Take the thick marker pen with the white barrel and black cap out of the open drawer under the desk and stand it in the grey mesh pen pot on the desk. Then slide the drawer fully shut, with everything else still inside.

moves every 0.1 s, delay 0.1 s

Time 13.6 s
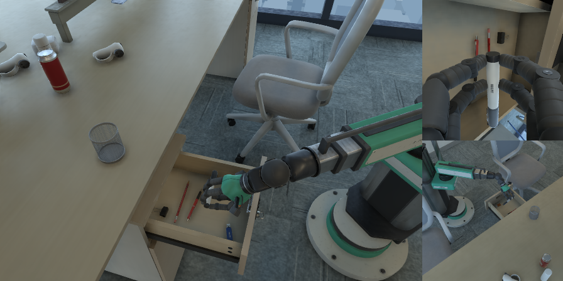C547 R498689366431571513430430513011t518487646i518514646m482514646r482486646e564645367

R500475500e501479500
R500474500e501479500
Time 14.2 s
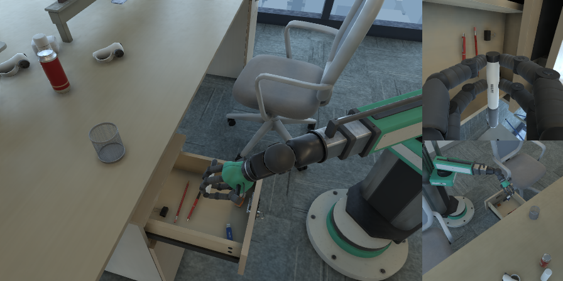C547 R498674366431571514430430513011t518487646i518514646m482514646r482486646e564630366

R500476500e501479500
R500476500e500479500
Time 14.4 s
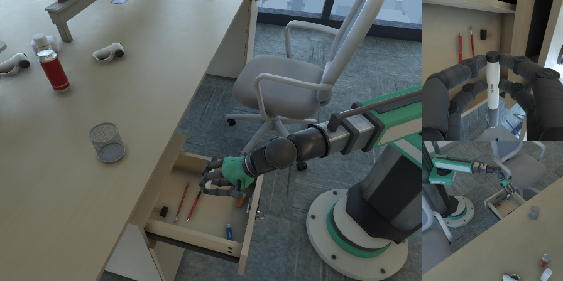C547 R498669366431571514430430513011t518487646i518514646m482514646r482486646e564625366

R500478500e499479500
R500483500e498480501
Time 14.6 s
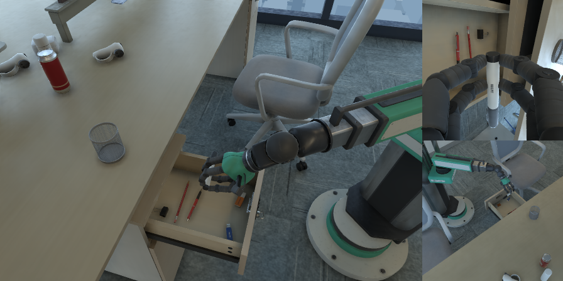C547 R498664366431571513430430513011t518487646i518514646m482514646r482486646e564620366

R500490500e498488501
hold
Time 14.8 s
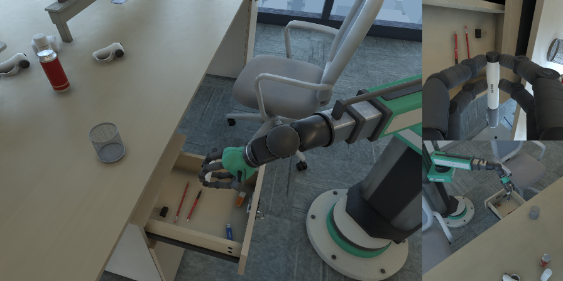C547 R498660366432572513429431514011t518487646i518514646m482514646r482486646e563616367

R500500500
hold
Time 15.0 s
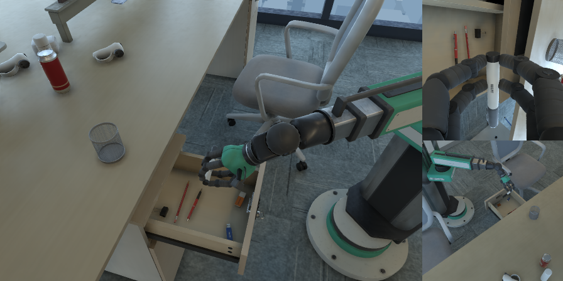C547 R498660366433573513429431514011t518487646i518514646m482514646r482486646e563615367

hold
R495494502498499504500
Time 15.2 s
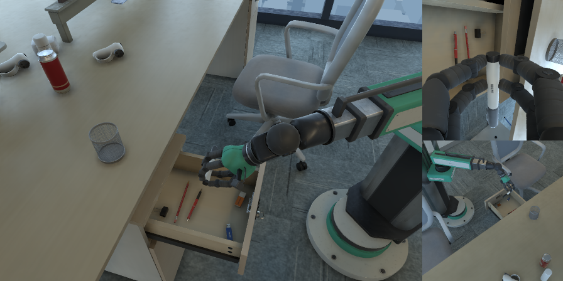C547 R498660366432573513429431514011t518487646i518514646m482514646r482486646e563615367

R488487504495498509500
R477478510490497515500
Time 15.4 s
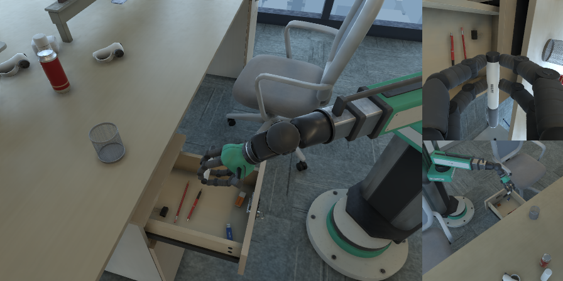C547 R496658366429570511432428514011t518487646i518514646m482514646r482486646e563615367

R468468514485496520500
R465465515480496520500
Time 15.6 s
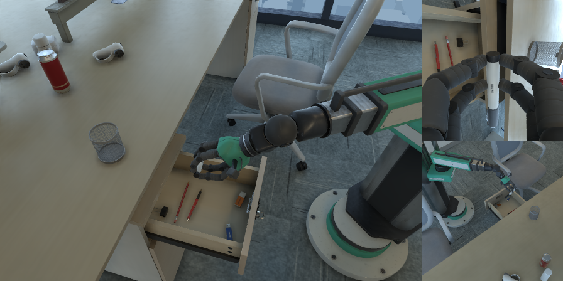C547 R490652369420560503441421520011t518487646i518514646m482514646r482486646e563615372

R465464515478496518500
R467467514479496515500
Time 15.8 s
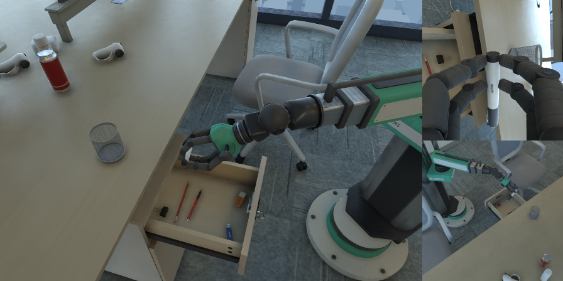C547 R482644372412547492453418531011t518487646i518514646m482514646r482486646e561615380

R470470513481497512500
R474475512483498509500
